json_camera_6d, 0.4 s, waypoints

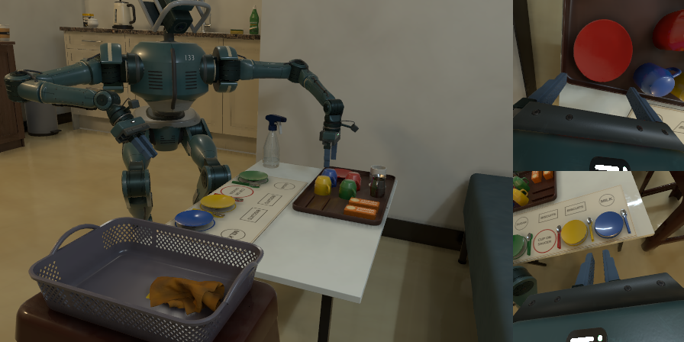R -320 -50 1299, 63 78 -2, -37 28 -88, 17. L 290 -42 1698, -1 96 30, -37 27 -89, 110. Base. Camera 543, 4 -95 -31
{"right": {"position": [-0.320, -0.050, 1.299], "rotation": [0.681, -0.565, -0.466, -0.375, 0.277, -0.885], "gripper": 0.017}, "left": {"position": [0.290, -0.042, 1.698], "rotation": [0.928, 0.119, -0.354, -0.373, 0.271, -0.887], "gripper": 0.110}, "base": [0.000, 0.000, 0.000]}

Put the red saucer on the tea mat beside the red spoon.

{"right": {"position": [-0.320, -0.050, 1.299], "rotation": [0.681, -0.565, -0.466, -0.375, 0.277, -0.885], "gripper": 0.017}, "left": {"position": [0.305, -0.012, 1.699], "rotation": [0.972, 0.072, -0.225, -0.236, 0.286, -0.929], "gripper": 0.110}, "base": [0.000, 0.000, 0.000]}
